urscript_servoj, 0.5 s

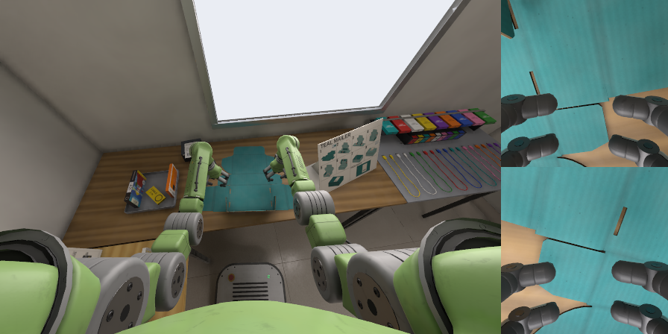R joints -3 14 45 27 39 -105 -73, 582 -147 48, -2 10 -99, -31 94 10, 42, tips 18 -29 131, 18 29 130, -18 29 131, -18 -29 130. L joints -1 12 26 59 49 -121 -61, 550 160 52, -2 -12 -99, 24 96 -12, 41, tips 18 29 131, 18 -29 131, -18 -29 131, -18 28 131. Torso joints 771. Base. Camera 106 -2 827, 57 -1 -82, -2 -100 0
servoj([-0.0481, 0.2425, 0.7844, 0.4707, 0.6785, -1.8246, -1.2727]) # right
rq_move(171) # right
set_thumb([0.018, -0.029, 0.131]) # right
set_index([0.018, 0.029, 0.130]) # right
set_middle([-0.018, 0.029, 0.131]) # right
set_ring([-0.018, -0.029, 0.130]) # right
servoj([-0.0140, 0.2090, 0.4487, 1.0348, 0.8500, -2.1156, -1.0570]) # left
rq_move(172) # left
set_thumb([0.018, 0.029, 0.131]) # left
set_index([0.018, -0.029, 0.131]) # left
set_middle([-0.018, -0.029, 0.131]) # left
set_ring([-0.018, 0.028, 0.131]) # left
set_torso([0.771])
set_base([0.000, 0.000, 0.0000])

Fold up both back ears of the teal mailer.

servoj([0.0423, 0.3233, 0.6668, 0.4086, 0.6703, -1.6814, -1.1503]) # right
rq_move(170) # right
set_middle([-0.018, 0.029, 0.130]) # right
servoj([0.0040, 0.4031, 0.2910, 0.8343, 0.7425, -1.8484, -0.9849]) # left
rq_move(171) # left
set_index([0.018, -0.028, 0.131]) # left
set_base([0.000, 0.000, 0.0001])
